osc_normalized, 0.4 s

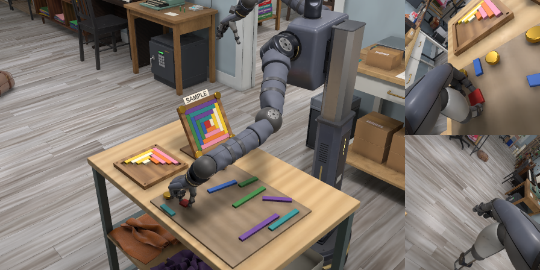R 437 53 341, 0 0 -100, 100 0 0, 96, tips 15 -12 123, 21 106 124, 4 106 125, -13 107 122, -28 104 102. L 66 779 23, 1 0 -100, -100 -2 -1, 15, tips 15 -25 124, 15 -66 125, 7 -44 71, -10 -40 63, -21 -39 57. Base. Camera -774 1639 992, 57 -65 -51, -76 -65 -2

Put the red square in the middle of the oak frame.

[0.000, 0.000, 0.000, 0.000, 0.000, 0.000, -1.00, 0.000, 0.000, 0.000, 0.000, 0.000, 0.000, 0.000, 0.000, 0.000, 0.000, 0.000, 0.000, 0.000, 0.000, 0.000, 0.108, -0.037, 0.216, -0.001, -0.015, -0.014, 0.98, 0.000, 0.000, 0.000, 0.000, 0.000, 0.000, 0.001, -0.001, -0.017, 0.000, 0.000, -0.011, -0.002, -0.007, -0.013, 0.000, 0.000, 0.000]
